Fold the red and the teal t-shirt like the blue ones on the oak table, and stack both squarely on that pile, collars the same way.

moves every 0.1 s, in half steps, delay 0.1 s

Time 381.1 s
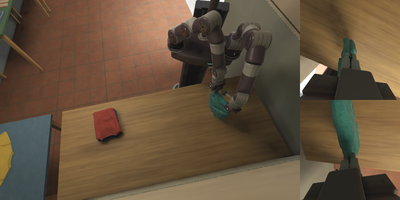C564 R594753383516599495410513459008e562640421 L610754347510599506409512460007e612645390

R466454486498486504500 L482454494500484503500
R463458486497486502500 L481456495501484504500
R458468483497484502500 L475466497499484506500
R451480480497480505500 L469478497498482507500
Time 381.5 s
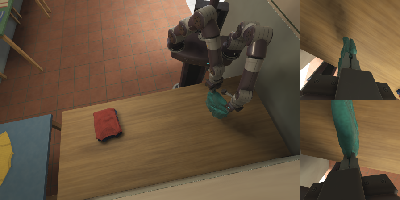C564 R585742379514599495415510448008e555635424 L605743345506600507415509448007e612641393

R446484477495478507500 L466486496496480508500
R446486477492480506500 L466486496496478508500
R447486476492480506500 L466484496496478508500
R448484477495480507500 L468484498496480508500
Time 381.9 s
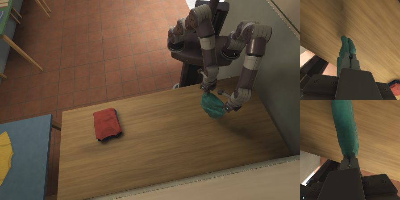C564 R573739374511599493424504435008e549633424 L598740344500600506424504435007e611639395

R447484478495480507500 L468484498496480508500
R447486478492478506500 L466484496496480508500
R448486477492478506500 L466484496496480508500
R447486476495480507500 L466486496496478508500
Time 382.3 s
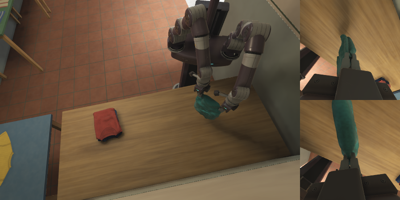C564 R561736368508599490436498424008e544632423 L591737343494600502435498424007e609638396

R446490474495478507500 L464492500495476507500
R446496474494476505500 L461496503495476504500
R444500475493476503500 L459498507495476504500
R443500474493476503500 L457498507493476503500
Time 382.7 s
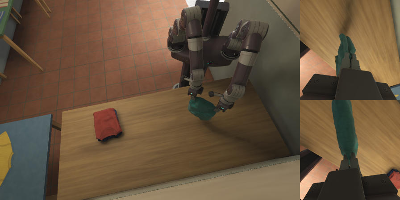C564 R549735362506599488450493414008e538632422 L583736343490599497450493414007e607638398

R446498474494474505500 L458498505493474503500
R446498474494474505500 L461498506495474504500
R446498474494476505500 L461498506495476504500
R450498476494478505500 L464498506494476502500
